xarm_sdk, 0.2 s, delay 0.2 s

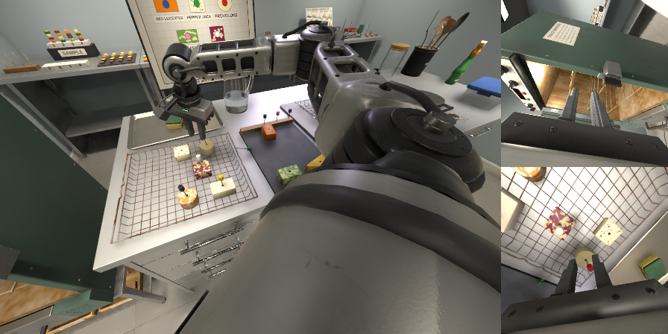R 483 -313 117, 16 -6 -99, 94 32 13, 28. L 398 215 139, 100 -1 0, 0 0 -100, 22. Base. Head -54 48. Camera 87 -64 439, 40 -54 -74, -80 -59 0
right.set_servo_cartesian([482.9, -312.8, 116.6, 172.4, 6.2, 108.3])
right.set_gripper_position(216)
left.set_servo_cartesian([397.6, 214.7, 138.8, -90.0, -0.2, -90.3])
left.set_gripper_position(170)
base.move(0.0, 0.0, 0.0)
head.move(-53.5, 47.7)

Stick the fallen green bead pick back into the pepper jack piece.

right.set_servo_cartesian([445.6, -355.4, 118.1, 172.1, -12.7, 84.8])
left.set_servo_cartesian([397.9, 215.1, 140.2, -90.0, -0.1, -90.2])
base.move(-0.1, 0.0, 0.0)
